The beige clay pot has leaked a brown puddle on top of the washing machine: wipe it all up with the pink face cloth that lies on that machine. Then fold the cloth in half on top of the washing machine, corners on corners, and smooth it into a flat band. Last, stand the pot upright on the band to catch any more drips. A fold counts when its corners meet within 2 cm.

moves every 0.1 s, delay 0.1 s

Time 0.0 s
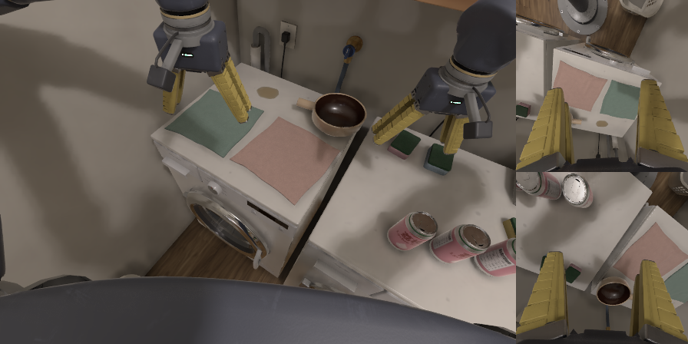C556 R580592333500600500402500519110e653542290 L476575339500600500402500518111e391529344 E506556

hold
E510497
E531491
E553485
E561483
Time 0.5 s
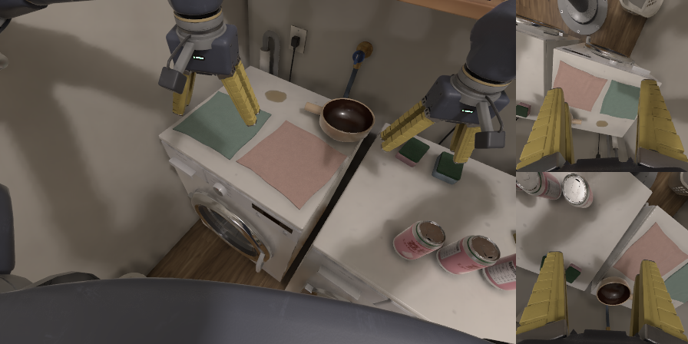C554 R589592324500600500404500528110e658543274 L487576340500600500404500528110e402529354 E512555

E547487
hold
hold
hold
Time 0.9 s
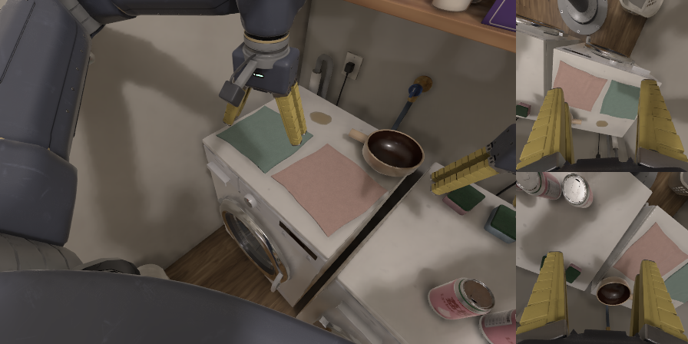C552 R602593308500600500410500543110e662543247 L504576340500600500410500543110e423530367 E521552

hold
hold
hold
hold
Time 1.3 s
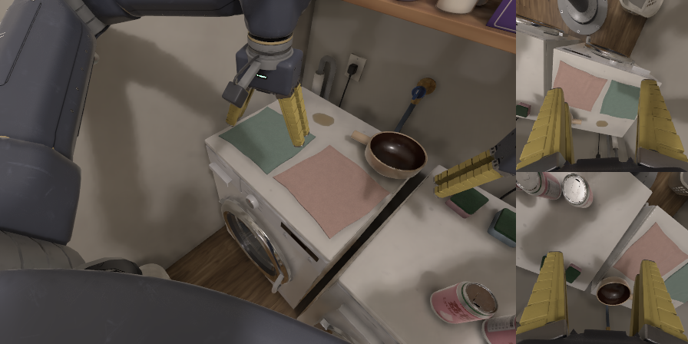C551 R602593308500600500410500544110e662544246 L504576340500600500410500543110e423530367 E521552

Le498488497
Le495475494
Le495468491
Le495466490
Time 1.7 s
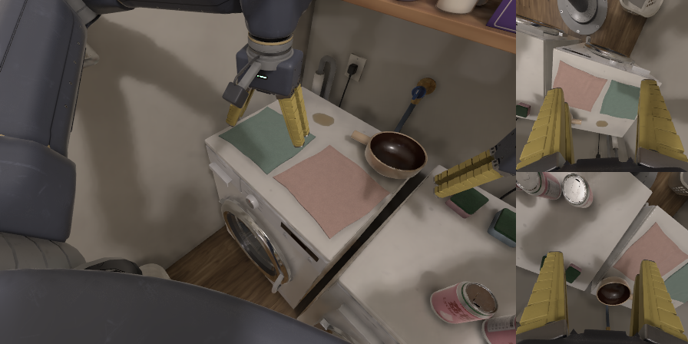C551 R602593308500600500410500544110e662544246 L504577340500600500410500543110e422521365 E521552

Le496466489
Le498466488
Le499466487
Le501465485
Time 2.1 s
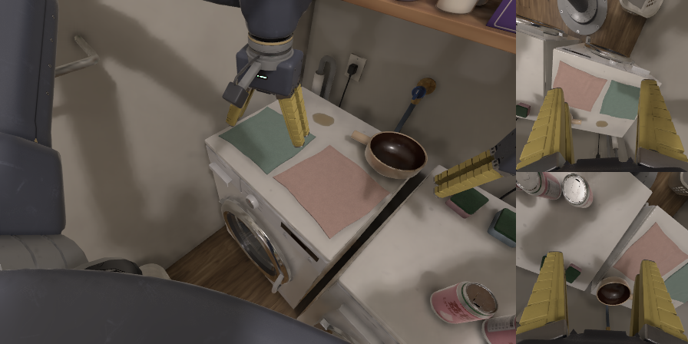C551 R602593308500600500410500544110e662544246 L504577340500600500410500543110e421507360 E521552

Le502465484
Le504466483
Le506466482
Le508466481
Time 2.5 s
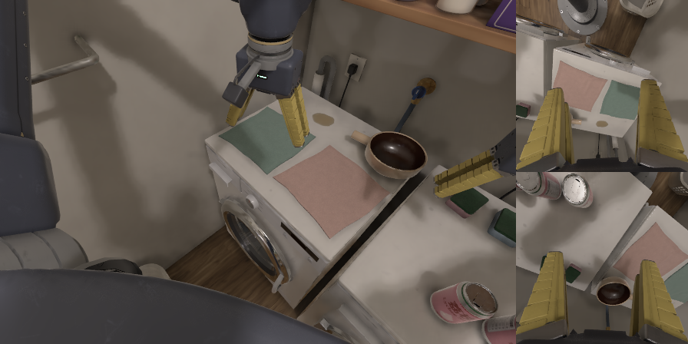C551 R602593308500600500410500544110e662544246 L504577340500600500410500543110e423492353 E521552

Le510466480
Le512467479
Le512470479
hold
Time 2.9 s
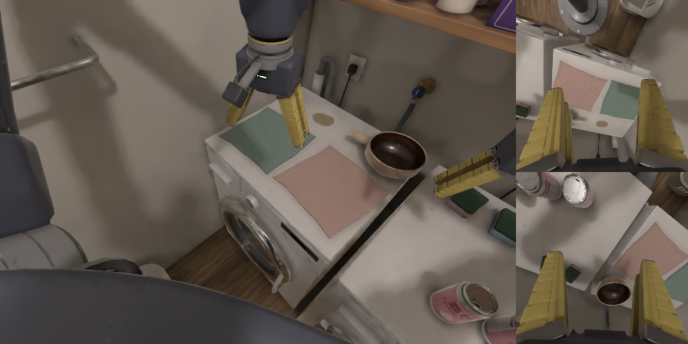C551 R602593308500600500410500544110e662544246 L504576340500600500410500543110e427479344 E521552

hold
hold
R496503501500501500492 L501505502500495500492
R491508502500502500472 L503511504500488500472
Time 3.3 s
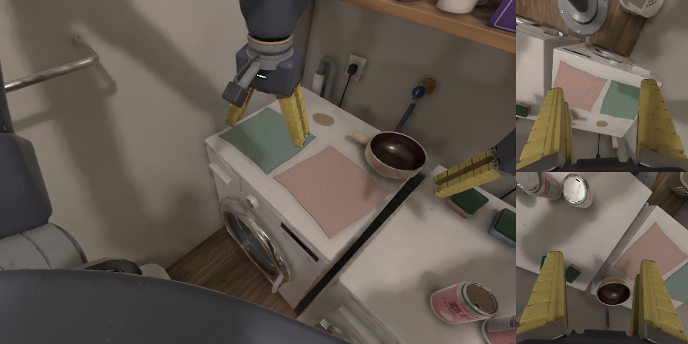C551 R602594308500600500410500544110e662544247 L504577341500600500409500541110e428478344 E521552

R484515506500504500500 L505519508500478500500e509513512
R478519507500506500460 L508526510500471500460e508525521
R474522508500507500461 L509531512500466500460e511527522
R473523508500507500460 L509532513500464500460
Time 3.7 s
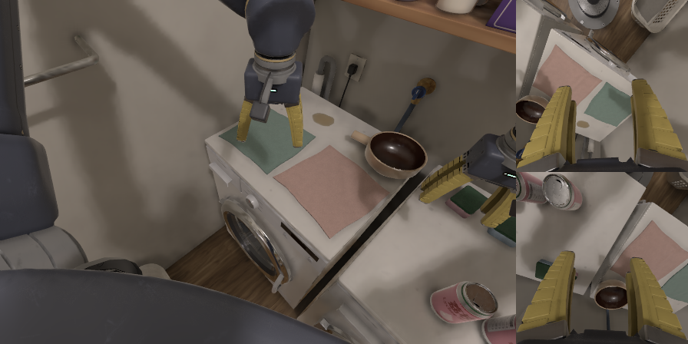C551 R593601310500600500414500551071e659549256 L507587344500600499400500502079e432486351 E521552

R474523508500507500470 L509531513501463500464
R475522508500507500480 L508530512501463500473e509529518
R477521507500508501500 L508528512500463499500e505531518
R478519506501508501500 L507526511500463499500e506525514
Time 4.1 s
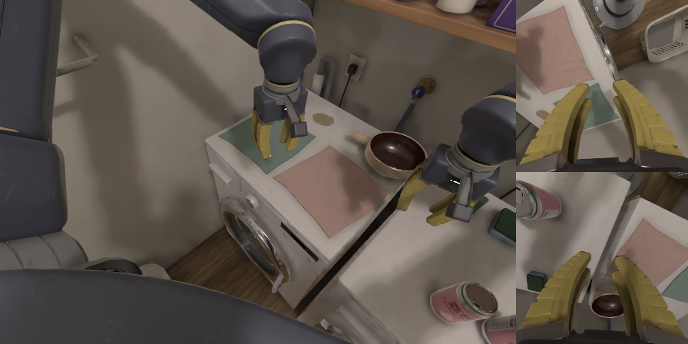C551 R582612314500600499421500562038e654556266 L511602350500600499417499444039e437497358 E521552

R480518505501507500500 L507524510501463500500
R481517505500507500500 L506523510501463500500
R481516506500507500500 L506523510500463499500
R480515505500507500500 L507522510500463499500
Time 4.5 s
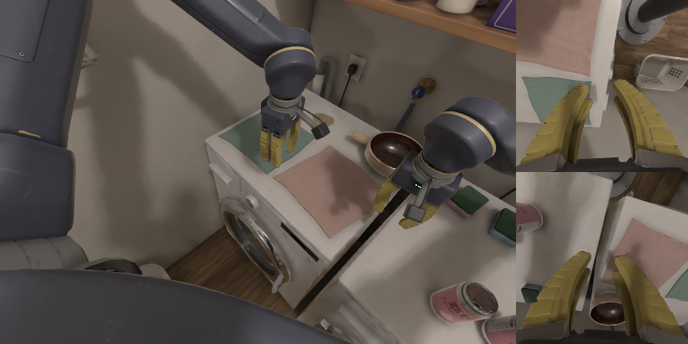C551 R574618316500600500427501568038e649563274 L514610354500600499452499412039e441505362 E521552

R478512506501507500500 L507520510501463500500
R477509507500508501500 L507519511501463500500
R477507508500508501500 L508518510500463500500e509515506
R476507508500507500500 L508518511500464500500
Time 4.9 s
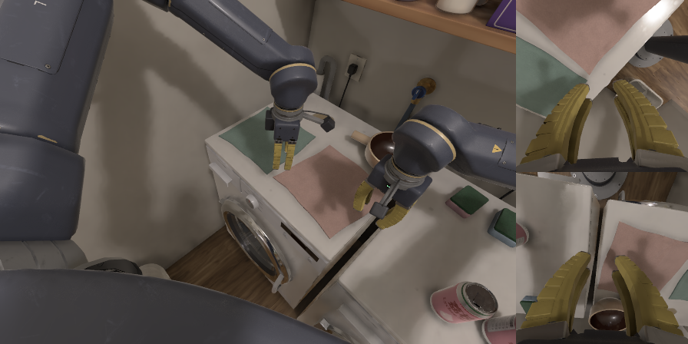C551 R565622319500600500435500576038e643568282 L517619358500600499505499400039e445513365 E521552

R476512508501506500500e480517518 L509522511501467500500
R476519507501505500500 L508527511501471500500
R478528507500505500500 L508533510501477500500
R480534507500504500500 L507535509501483499500
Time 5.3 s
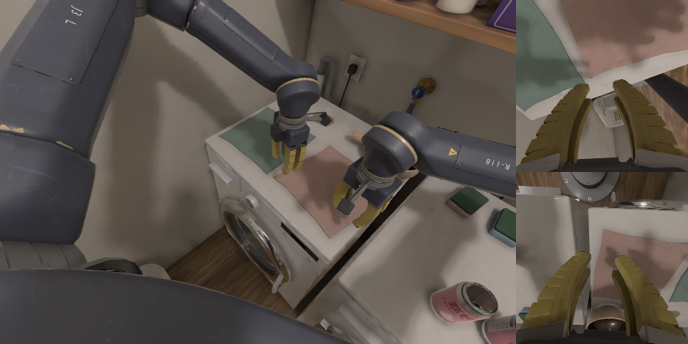C551 R555630323500600500442500581038e634576290 L520630363499600500546500411039e450523368 E521552

R484529505 L505530507500489499500
R490520503 L503520505500493499500
R495509501 L502509502
R499503500 L501503501
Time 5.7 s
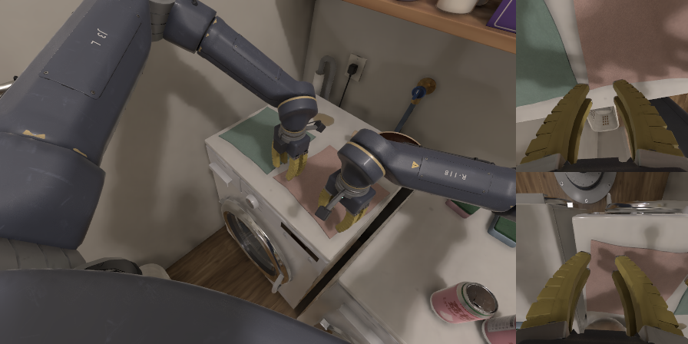C551 R550639324500600500443500582038e630582292 L522639365500600499556500417039e452530369 E521552

hold
R500500500500501500500 L500500500
hold
hold
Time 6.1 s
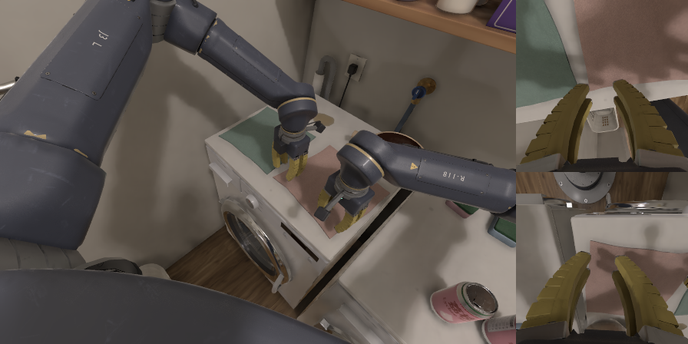C551 R550639324500600500444500583038e630582292 L522639365500600500556500417039e452531369 E521552

R500506500 L500505501
R499512500 L499512502
R499518500e498516495 L498519503
R499522500e498518493 L498521503501501501500e502518502
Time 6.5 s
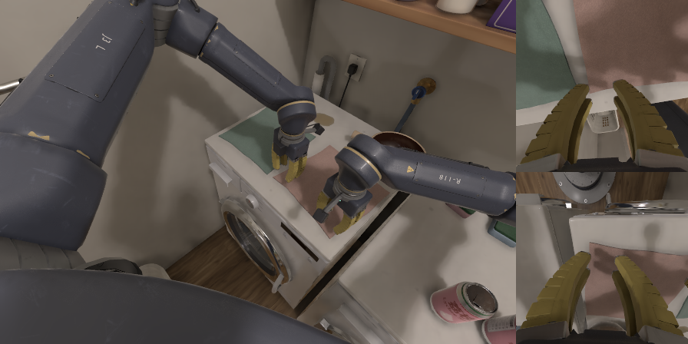C551 R550644324500600500444500583038e629586291 L522644366500600500556500417039e452534370 E521552

R499520500 L499520502e499520502
R499516501501500500500 L500516501e497518502
R499510501 L499511501
R500507500 L500507500
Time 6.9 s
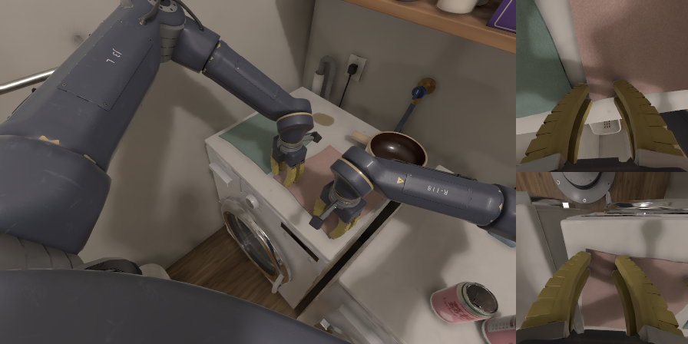C551 R549651324500600500444500583038e628590289 L521651367499600500555501417039e452541370 E521552

hold
R500501500 L500501500
hold
hold
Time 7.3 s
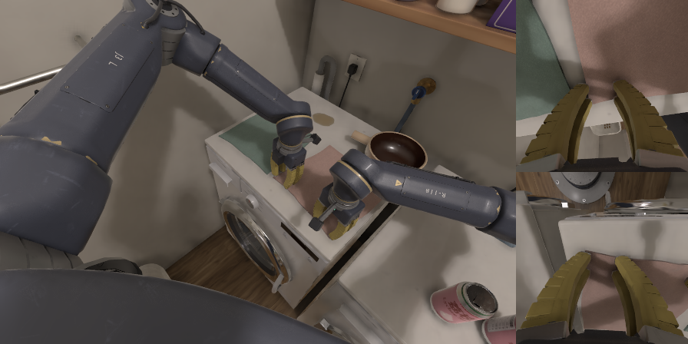C551 R549652324500600500444500583038e628591289 L521652367499600500555501417039e452542370 E521552

R500501500 L500501500
R500502500 L500502500
R500503500 L500503500
L500504500
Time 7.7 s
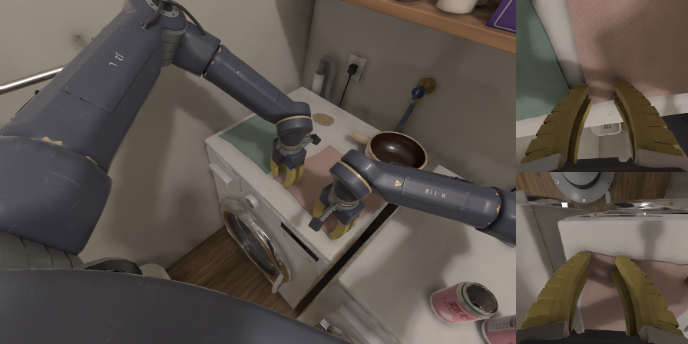C551 R549652325500600501444500583038e628591289 L521652367499600501555501417039e452542371 E521552

L500505500
L500505500
R500503501500500500490 L500505500500500500490
R499503502 L501504498
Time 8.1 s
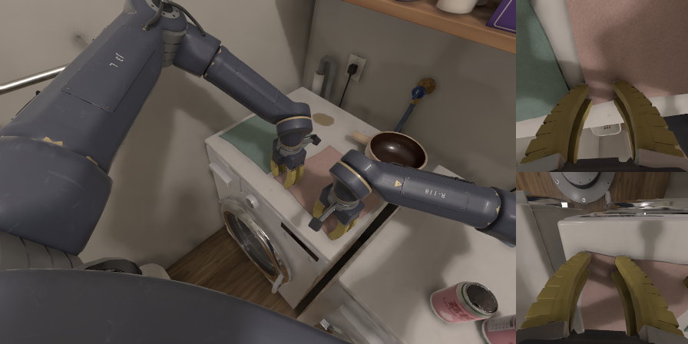C551 R549652325500600501444500583038e628591289 L522652367500600500555501417038e452543371 E521552

R498502503500500501490 L501504497500500500490
R498502503 L502504497500500500490
R498502503500500500500 L502503497500500500490
R497502503500500500490 L502503496500500500490
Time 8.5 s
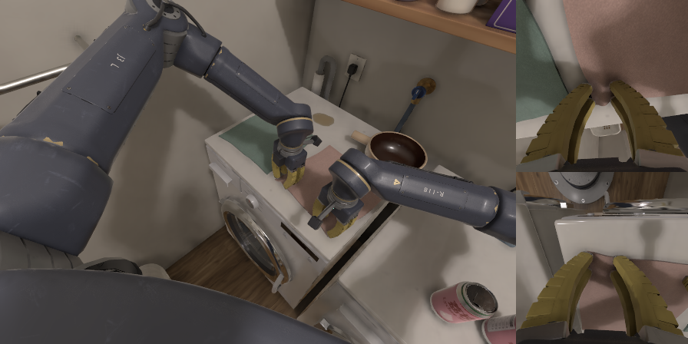C551 R549652326500600500444499583030e627591290 L523653365500600500555500417022e453543371 E521552

R498502503500500500490 L501504496500500500490
R498502503500500500490 L501503497500500500490
R498502504500500500490 L502503497500500500493
R498502504500500500490 L502503497500499501495
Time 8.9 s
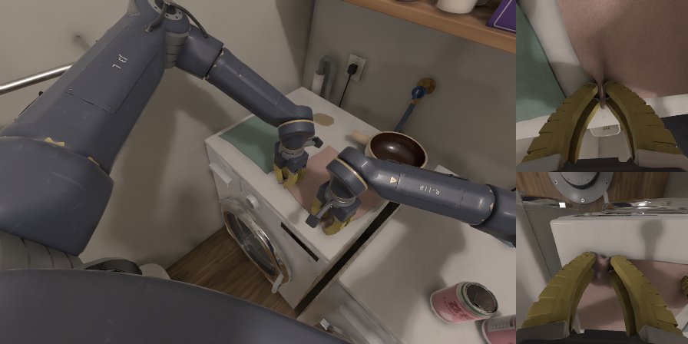C551 R548652327500600500444500583021e626591291 L523653364500600500555500417006e454543370 E521552

R498502503500500500490 L501503497
R499502501500500500492 L500503498500500500500
R500501500500500500494 L500504499
hold
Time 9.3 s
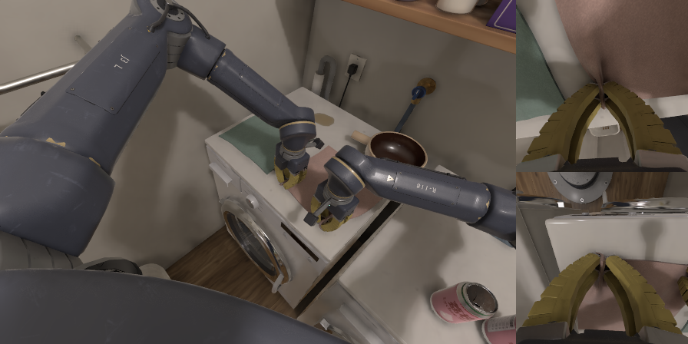C551 R547653328500600500444500583005e625591291 L524653363500600501556500417004e454543370 E521552

L500503500500500500490
hold
hold
R500496501 L501499499
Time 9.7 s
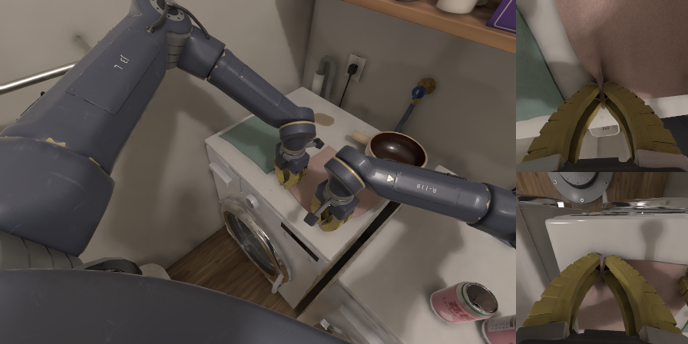C551 R547653328500600500444500583005e625591291 L524653363500600501556500417003e454543370 E521552

R501490502 L502492500
R504480505 L506480501
R507470507499500500500 L509469503
R512461510 L514459507
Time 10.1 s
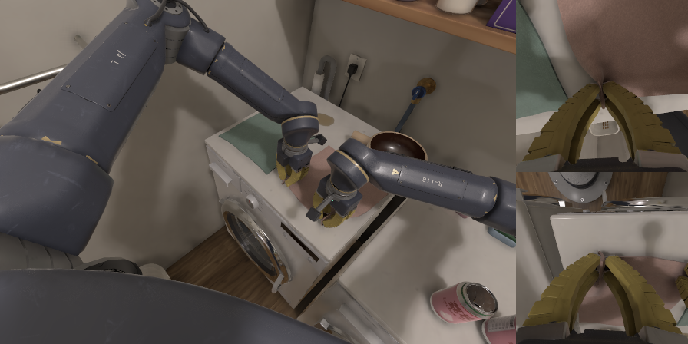C551 R549645330500600500444500583005e627586293 L526645364500600501556500417003e454538370 E521552

R516455512e511470503 L517454510499500501500
R518452514 L519451512
R518452516500500500500 L519452515500500500500
R515454522502500500500 L514455521501500499500
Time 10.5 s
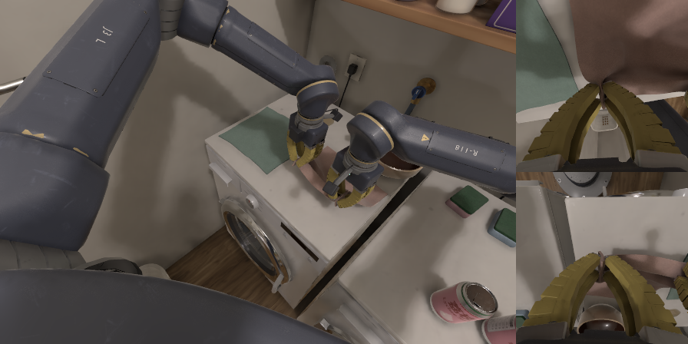C551 R556625335500600500444500583005e632571294 L534625369500600500556500417003e457526368 E521552

R511459528505499499500 L509459527502499498500
R504463536508498499500e495475510 L503463535504498497500
R499467542510497499500e490480512 L497467541506497496500
R498470547511497499500e488481513 L494470545507497496500
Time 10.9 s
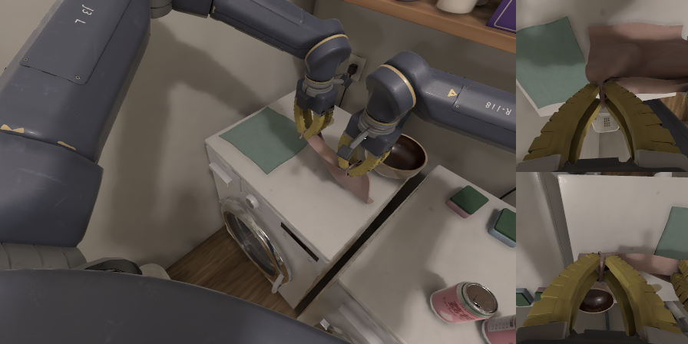C551 R559609350501599510442492581005e630560297 L535609383504600506558502418003e454518366 E521552

R497472549512497499500e487482513 L494473546507497495500
R496479550513498498500e485489513 L494479548507497495500
R495487553513498498500 L493486550507497495500
R496495556513497499500 L492495553507497495500
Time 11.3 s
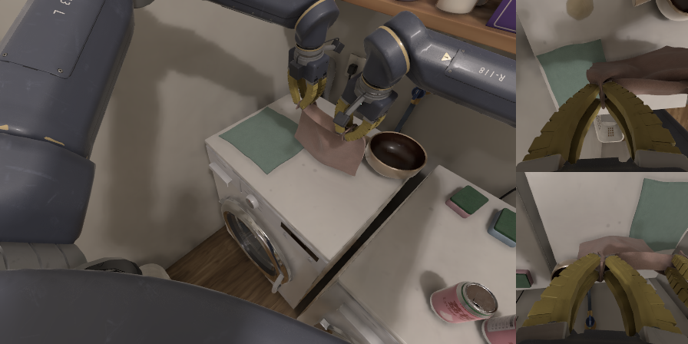C551 R557599371502596527439480577005e624554303 L533600403510598515561506421003e449516366 E521552

R496501557513497499500 L492500554507497495500
R496504555513497499500e480513513 L493503553507497495500
R496504552512497499500e481509512 L493504549507497496500
R497503540509498499500e486500509 L495503538505498497500
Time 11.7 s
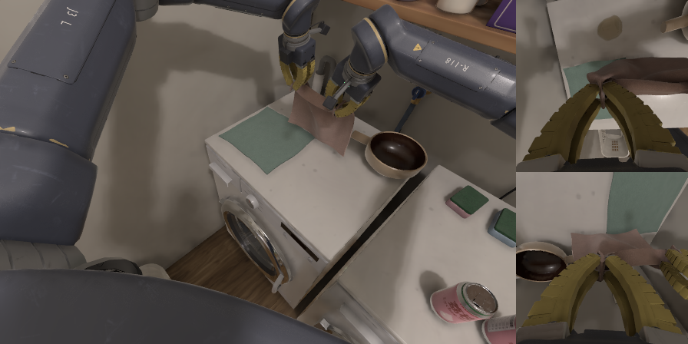C551 R556600394502591542435469570005e616557309 L530601425516596524565508424003e449523368 E521552

R498502526507499499500e491499506 L497502525504499497500
R499502513e496502502 L499501512
hold
hold
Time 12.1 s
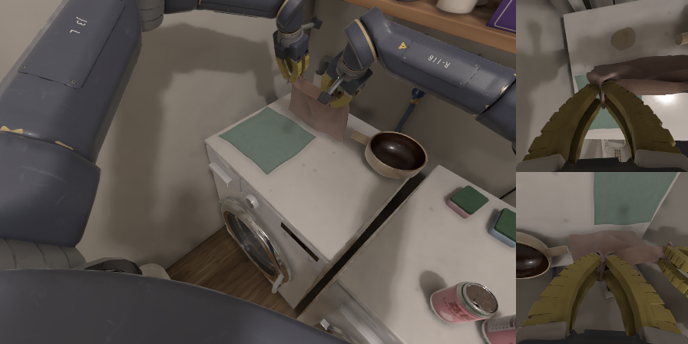C551 R556601401502588547434466567005e613557311 L529601432518595527566509425003e449526368 E521552

hold
L499500500500499500500
hold
hold
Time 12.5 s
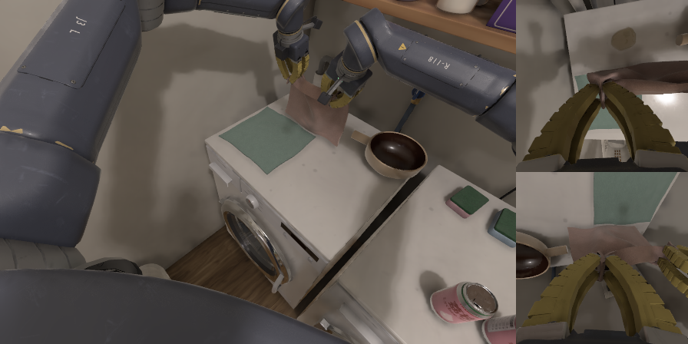C551 R556601401502588547434466567005e613557311 L529601432518594527566509425003e449525368 E521552

hold
hold
hold
hold
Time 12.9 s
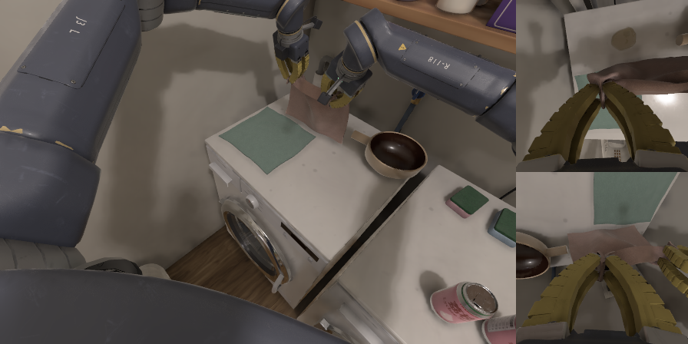C551 R556601401502588547434466567005e613557311 L529601432518594527566509425003e449525368 E521552

hold
hold
hold
hold
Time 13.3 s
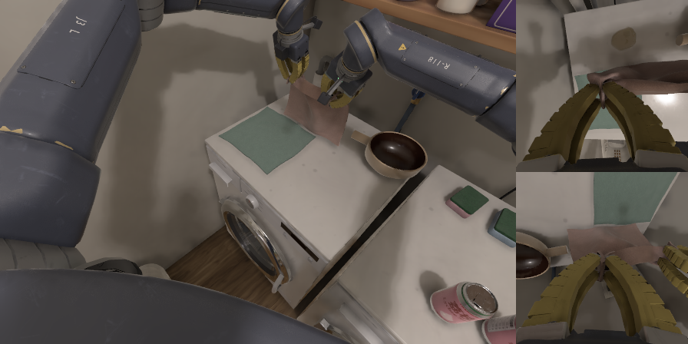C551 R556601401502588547434466567005e613557311 L529601432518594527566509425003e449525368 E521552

hold
hold
hold
hold
